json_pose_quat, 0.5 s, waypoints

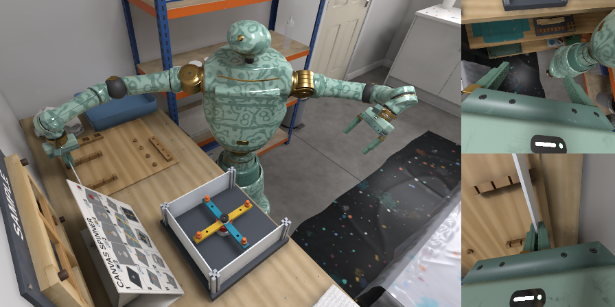R 376 -713 107, -1 -1 -100, 63 -78 0, 4. L 361 410 274, 14 -54 -83, -96 -27 1, 110. Base. Camera 1163 -90 934, -73 2 -68, -1 100 4
{"right": {"position": [0.376, -0.713, 0.107], "rotation": [0.001, 0.943, 0.331, -0.006], "gripper": 0.004}, "left": {"position": [0.361, 0.410, 0.274], "rotation": [0.181, 0.763, -0.576, 0.231], "gripper": 0.110}, "base": [0.000, 0.000, 0.000]}

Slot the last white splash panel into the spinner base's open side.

{"right": {"position": [0.391, -0.647, 0.171], "rotation": [0.001, 0.944, 0.329, -0.004], "gripper": 0.000}, "left": {"position": [0.360, 0.411, 0.274]}, "base": [0.000, -0.001, 0.001]}
